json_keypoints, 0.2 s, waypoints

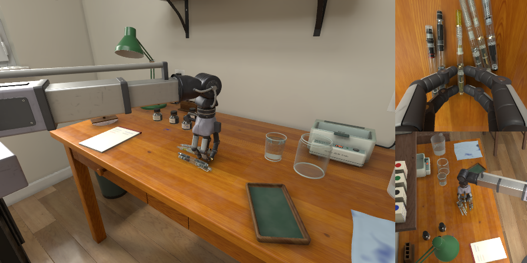R 379 660 18, 0 0 -100, -1 100 0, 8, tips 18 -13 145, 18 12 145, -18 11 145, -18 -12 145. Camera 727 137 392, -54 74 -41, 81 59 -1
{"arm": {"points": [379.5, 660.0, 138.2, 379.4, 645.7, 18.2, 378.9, 674.1, 18.1], "thumb": [18.3, -12.6, 145.4], "index": [18.4, 11.8, 145.1], "middle": [-18.4, 11.3, 145.2], "ring": [-18.4, -11.7, 144.9]}}

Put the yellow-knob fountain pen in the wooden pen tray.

{"arm": {"points": [379.4, 659.5, 165.1, 379.2, 649.5, 45.2, 378.9, 669.5, 45.1], "thumb": [18.3, -10.7, 144.7], "index": [18.4, 8.9, 144.2], "middle": [-18.4, 8.3, 144.2], "ring": [-18.4, -7.7, 143.5]}}
